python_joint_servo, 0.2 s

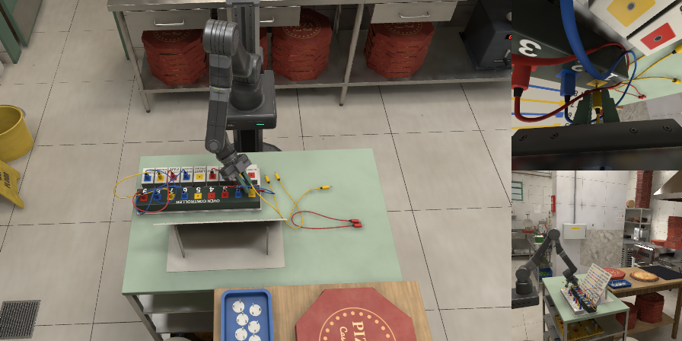R joints 15 43 101 80 39 -127, 537 3 91, 52 50 -70, -70 71 -1, 14. Torso joints 537. Base. Camera 1490 17 1536, -58 1 -81, 3 100 -1
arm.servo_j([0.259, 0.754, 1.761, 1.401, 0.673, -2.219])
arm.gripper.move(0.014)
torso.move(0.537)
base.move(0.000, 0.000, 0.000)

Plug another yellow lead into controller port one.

arm.servo_j([0.247, 0.757, 1.764, 1.401, 0.664, -2.214])
arm.gripper.move(0.000)
